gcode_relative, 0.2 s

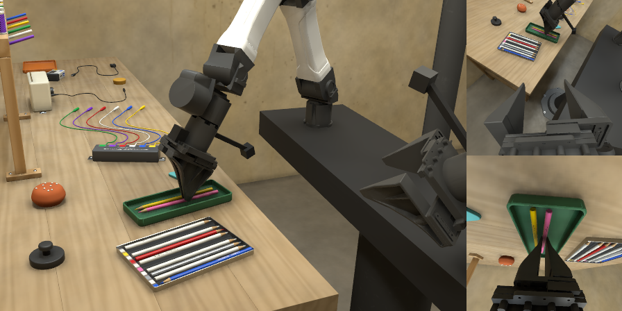R 436 -82 19, 51 12 -85, -25 97 -1, 7. L 252 266 192, 36 -71 -60, -76 -60 25, 75. Camera 644 838 489, -28 -88 -38, -95 30 2

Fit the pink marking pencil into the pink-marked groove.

T1 G91 G1 X-1.2 Y0.5 Z15.9 A-0.7 B0.9 C-0.1 S5.3
